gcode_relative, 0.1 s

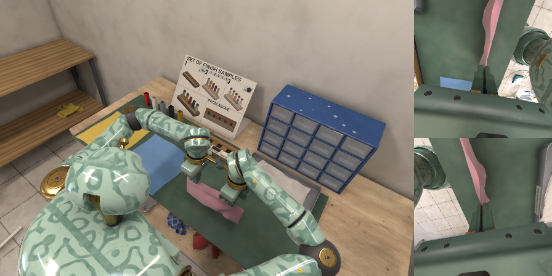R 411 -143 146, -1 0 -100, 100 -1 -1, 2. L 408 9 142, 0 -1 -100, -100 0 0, 2. Base. Camera 8 -300 884, 57 39 -72, 61 -79 5

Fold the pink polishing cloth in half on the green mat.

T1 G91 G1 X5.5 Y-0.2 Z-5.0 A0.0 B0.0 C0.0 S3.5
T2 G91 G1 X5.6 Y0.1 Z-4.9 A0.0 B0.0 C0.0 S3.4
